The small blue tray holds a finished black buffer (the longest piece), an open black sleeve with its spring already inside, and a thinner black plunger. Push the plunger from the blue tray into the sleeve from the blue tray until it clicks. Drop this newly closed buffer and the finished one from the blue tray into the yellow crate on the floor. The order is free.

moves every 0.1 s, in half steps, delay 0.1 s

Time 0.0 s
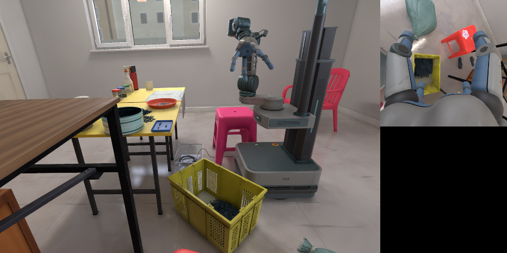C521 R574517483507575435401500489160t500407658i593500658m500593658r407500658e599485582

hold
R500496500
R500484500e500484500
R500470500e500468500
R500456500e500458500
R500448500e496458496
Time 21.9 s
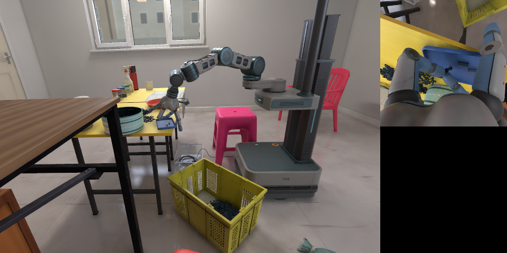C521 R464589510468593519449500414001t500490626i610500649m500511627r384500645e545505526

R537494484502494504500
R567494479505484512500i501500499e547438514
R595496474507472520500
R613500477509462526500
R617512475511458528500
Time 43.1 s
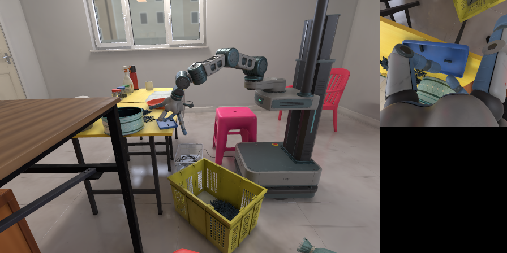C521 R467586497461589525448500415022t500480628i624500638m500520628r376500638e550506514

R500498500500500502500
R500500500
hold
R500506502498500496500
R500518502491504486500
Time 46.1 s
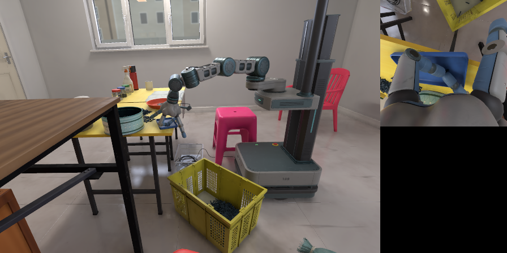C521 R468594498475595518443500418000t500491627i616500644m500510627r383500644e546517515

R502482500500500502500t500501499i493500505m500498498
R502476500504500506500i494500504m500498499r501500501
R504474498509500512500r501500501
R506482496506500510500i499500501
R502490502t500501500i501500499r498500498
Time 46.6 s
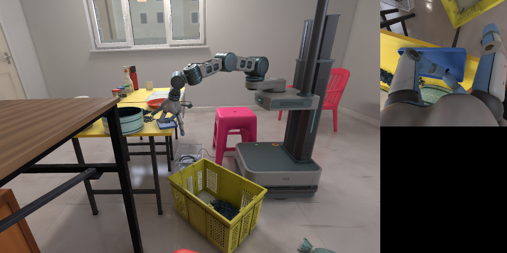C521 R469589497470593521443500418000t500491627i608500650m500510627r388500648e548512514

Ri502500499r495500496
R500500498
hold
Ri501500499
R500500502500498500500
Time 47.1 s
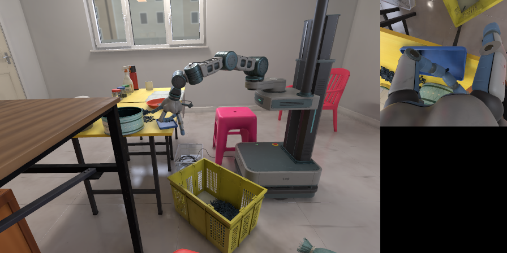C521 R468588498469593521443500418000t500491628i610500649m500510627r384500645e548510514

R496502508500488500500
R493502518500474502500e492466544
R486502535500458504500e491450568
R484504543500444504500
R484504547500436504500t500502498i498500501r501500500
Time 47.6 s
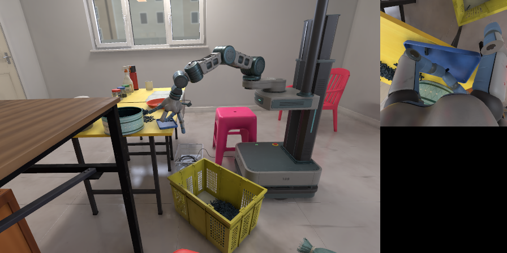C521 R466589503463592514464500407000t500491628i611500648m500510627r384500645e547503522

R484504547500436504500i497500502m500497498r502500501
R486504541500448502500i495500503m500497497r503500503
R489502529500462502500t500503498i495500503m500496497r507500505
R493500514498478502500i494500503r507500505
Ri494500503r506500504
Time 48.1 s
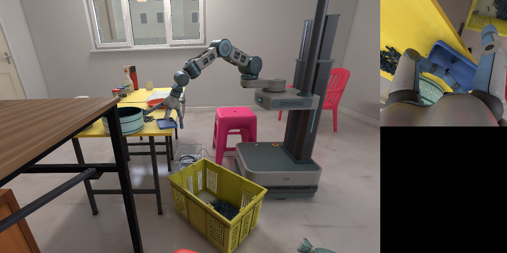C521 R462590512458591497509501400000t500492627i606500651m500510627r388500648e545494541

Rt500502498i495500503m500497497r505500503
Rt500501499i498500501m500498498r502500501
R500500500i504500498r500500499
R502504500500500510500i507500497
R504508502499500522500i508500496r497500498
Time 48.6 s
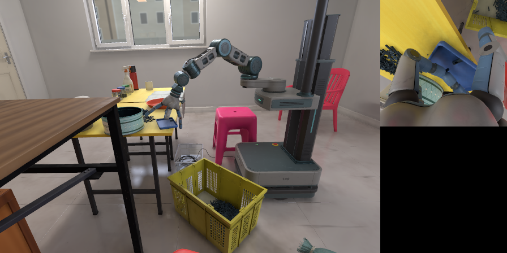C521 R462590512457590495511500401000t500492628i603500653m500510628r393500651e545494542

R506508502497500528500
R504504504497500528500i503500498r497500498
R506504502497498520500
R508504502499500512500
R508502502500500506500
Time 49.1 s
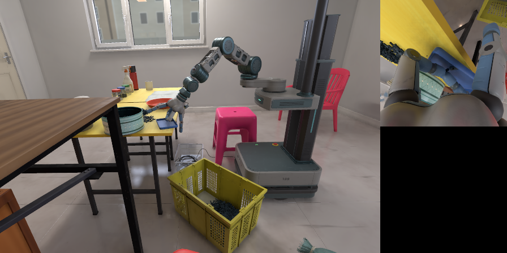C521 R463591512439579493512500401000t500492628i610500649m500510628r390500649e549492542

R508502500i501500499r499500500
R506500502
R506500500
hold
R504500500500500496500
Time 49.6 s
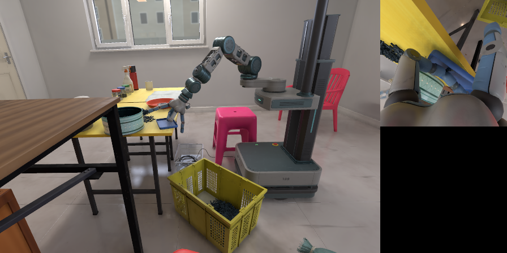C521 R465592512438578493512500401000t500492628i611500648m500510628r389500648e550491542

R502500500501500488500
R502500500501500480500
R502502500503500476500
R502502502503500474500
R502504500503500472500
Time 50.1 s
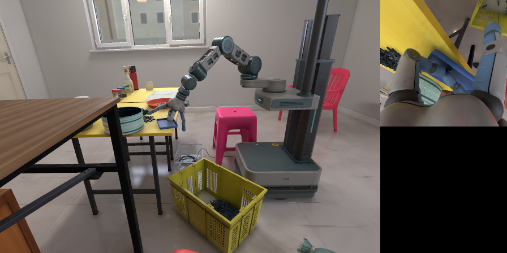C521 R466592513450586495512500401000t500492628i611500648m500510628r389500648e549491543

R502504502503500472500
R504504500503500474500
R504502500501500480500
R504502502501500484500
R502500502501500488500
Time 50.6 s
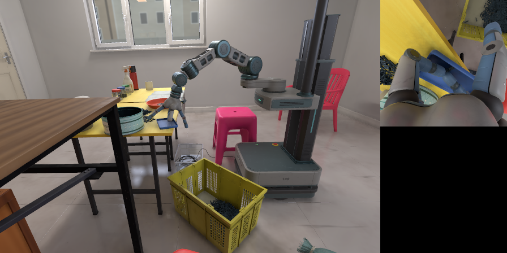C521 R467593513471595497512500401000t500492628i611500648m500510628r389500648e544496542

hold
hold
hold
hold
R500498500
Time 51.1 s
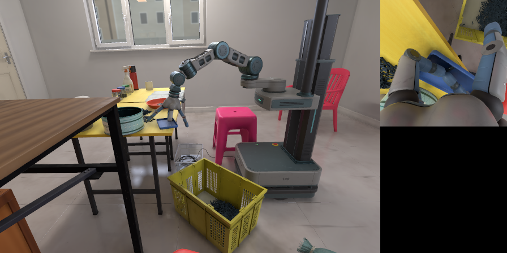C521 R468593513474597497512500401000t500492628i611500648m500510628r389500648e542497542

R502494500500502498500
R502492500
R498492500
R498490500
R498488498500498500500
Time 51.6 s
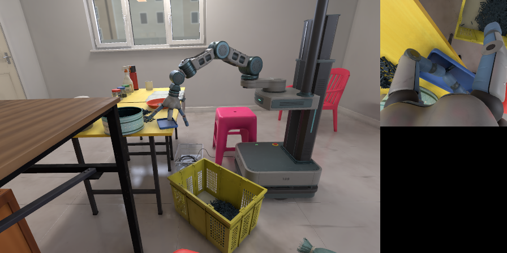C521 R468592513475597497511500401000t500492628i611500648m500510628r389500648e543497542

R500490494500490500500
R499496488500482500500
R499500484500474500500
R499500480500468500500
R499498478500464500500
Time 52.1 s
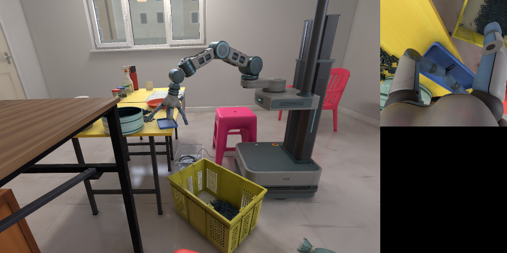C521 R468590510476597494526500403000t500492628i611500648m500510628r389500648e543497542

R499498476500464500500i499500501m500497497r501500500
R501502476500464500500t500502498i497500502r502500501
R501502476498464500500i495500503r503500502
R499502478498464500500i493500504m500496497r507500504
R499502478500466500500i493500504r507500504
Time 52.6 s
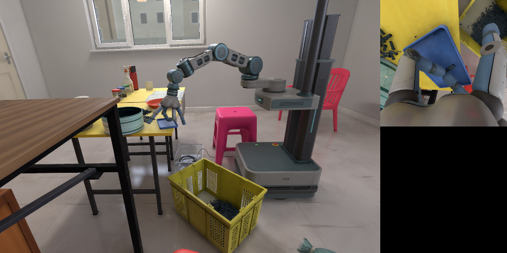C521 R468590503479597486556500417000t500492627i608500650m500510627r391500650e541500542

R501504480500468500500i493500504r507500504
R501504480498470500500i494500503m500496496r507500503
R499508488500480500500
R500512494500492500500
R500512498m500497497r501500501
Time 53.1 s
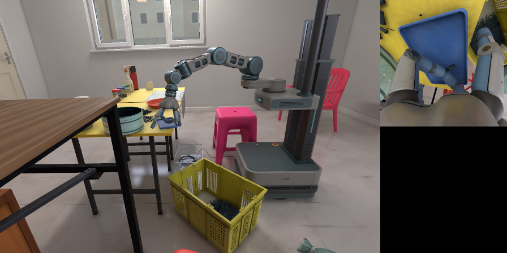C521 R468592499483597482575500434000t500492628i599500655m500510627r401500655e539504541

R498510502i503500499m500498498r497500499
Rt500501499i507500497r493500497
Ri509500496r491500495
Ri508500496r492500495
hold
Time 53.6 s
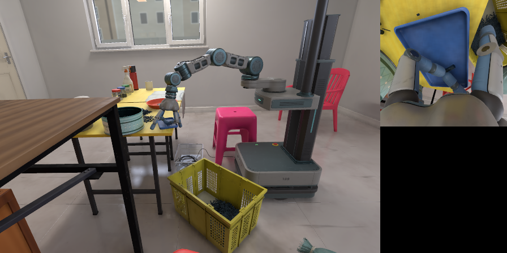C521 R468594499483597481575500434000t500492627i607500652m500510627r395500652e539506541

Ri507500495r496500498
Ri507500494
Ri504500497m500499499
Rt500501500i498500502r501500501
Rt500498500m500502500r501500500
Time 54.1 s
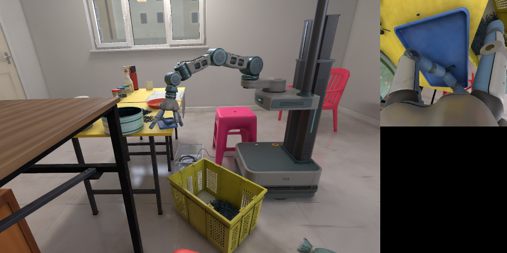C521 R468594499483597481575500434000t500492627i615500646m500510627r389500649e539506541

Rt500496500i495500503m500504500
Rt500492500i499500501m500507500r500500499
Rt500493500i506500495r492500495
Ri511500492r490500493
Ri508500493r490500492
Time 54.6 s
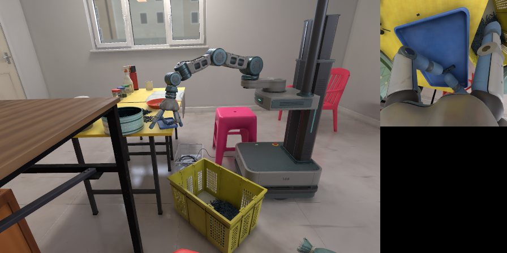C521 R468594499483597481575500434013t500484628i613500647m500516627r387500647e539506541

Ri506500494r492500494
Ri505500495r495500495
hold
Rr498500498
hold
R500498500
